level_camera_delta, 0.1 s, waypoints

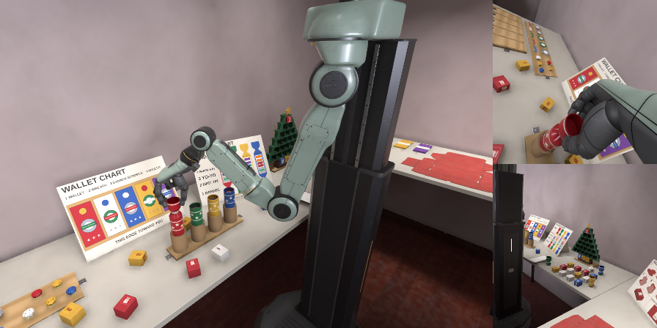R -271 499 778, -1 100 0, -100 -1 3, 38, tips 19 26 149, 32 82 150, 7 83 150, -14 51 68. Base. Camera 727, -1 42 91, 100 2 0

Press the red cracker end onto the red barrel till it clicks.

R500499500498500500498t500499500i500500500m500500500r500499500
